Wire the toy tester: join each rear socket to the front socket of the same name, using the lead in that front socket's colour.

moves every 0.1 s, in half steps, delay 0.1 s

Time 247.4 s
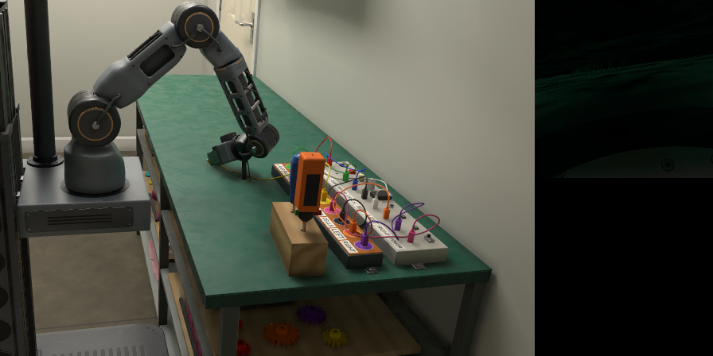C521 R472638642435550557434500425011e460543599

R510456495498498498500
R535430490493494492500
R561416484489488485500
R581420476480482473500
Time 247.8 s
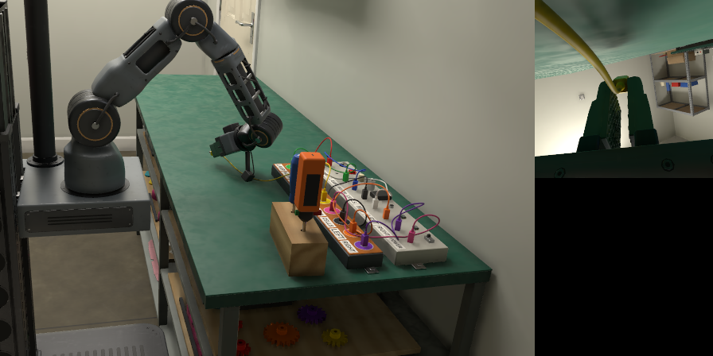C521 R478627641435554553437500423011e454536597

R588434474473476464500
R592446473471470456500
R593456475473468452500
R592464473476468450500
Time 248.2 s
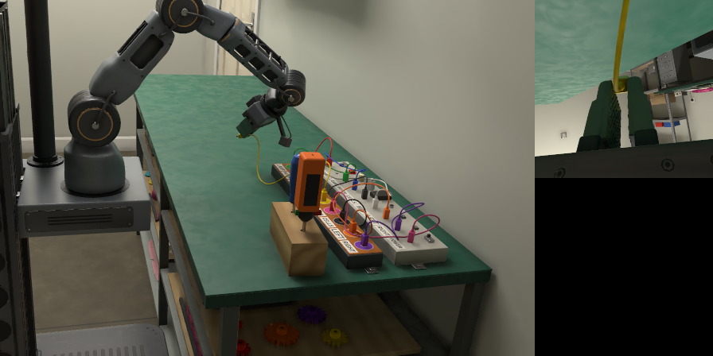C521 R497613635447580529452500412011e452534597

R594468473478468447500
R594472473480470445500
R596476473484468443500
R596480471488468443500
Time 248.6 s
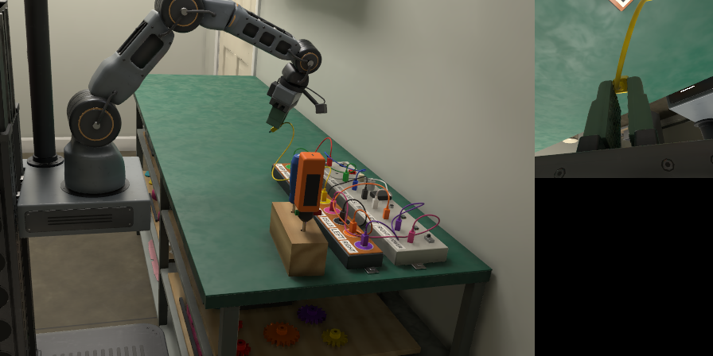C521 R517606629479597506474500404011e451534598

R596484469490468443500
R596492469494468442500
R598504469496468442500
R594530471500472448500
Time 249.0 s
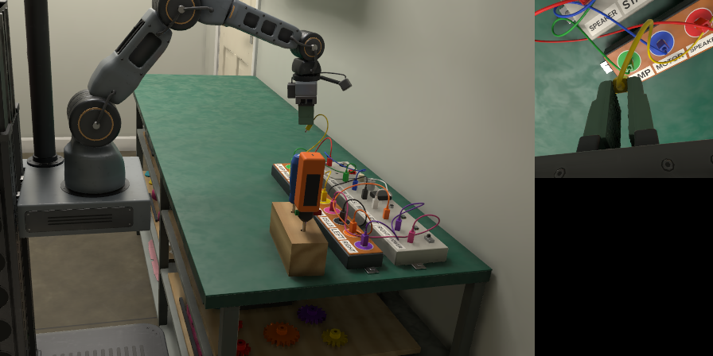C521 R535602623515599499494500400011e450533596

R586560474503474454500
R557586480502482468500
R523594490503490480500
R504578500
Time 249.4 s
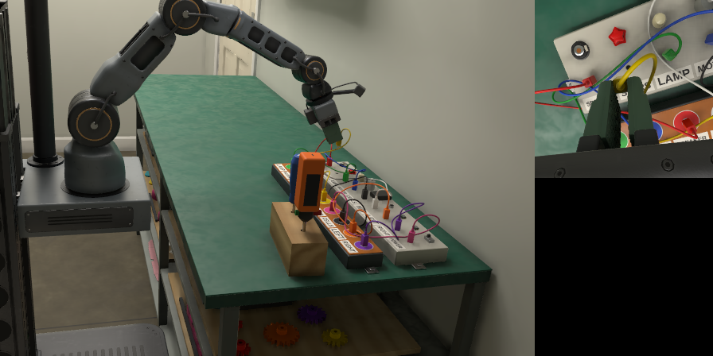C521 R553616617547588505512500401011e456537595

R498554500500498498500
R498526500
hold
hold
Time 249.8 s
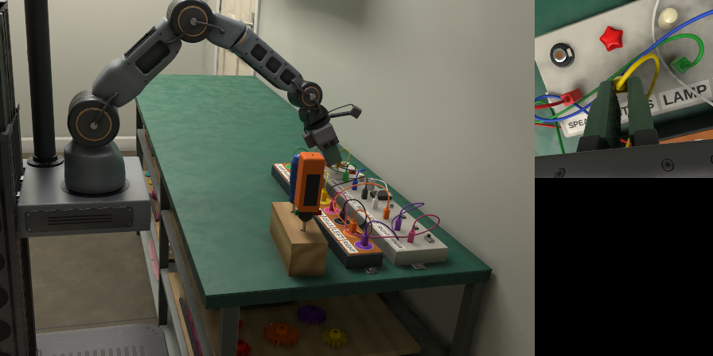C521 R554625617549587506514500401011e458539595

R498506500502500500500
R498510500
R500510498
R500510500
